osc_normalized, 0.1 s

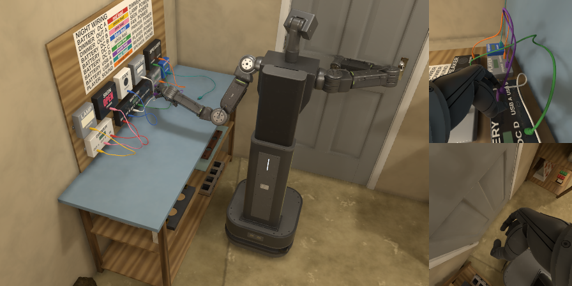R 463 -188 944, 34 62 -71, 21 -78 -59, 12, tips 14 22 91, 14 56 92, 5 37 63, -8 34 56, -18 33 50. L 17 737 891, -2 80 -60, -97 -16 -18, 2, tips 14 -28 91, 15 -47 93, 5 -38 53, -9 -35 47, -18 -35 43. Base. Camera -1674 -212 2120, 73 25 -64, 34 -94 3

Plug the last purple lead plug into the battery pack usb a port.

[0.000, 0.000, 0.000, 0.000, 0.000, 0.000, 0.71, 0.000, 0.000, 0.000, 0.000, 0.000, 0.000, 0.000, 0.000, 0.000, 0.000, 0.000, 0.000, 0.000, 0.000, 0.000, 0.003, 0.059, -0.037, -0.049, 0.049, -0.042, 1.00, 0.000, 0.000, 0.000, 0.000, 0.000, 0.000, 0.000, 0.000, 0.000, 0.000, 0.000, 0.000, 0.000, 0.000, 0.000, 0.000, 0.000, 0.000]
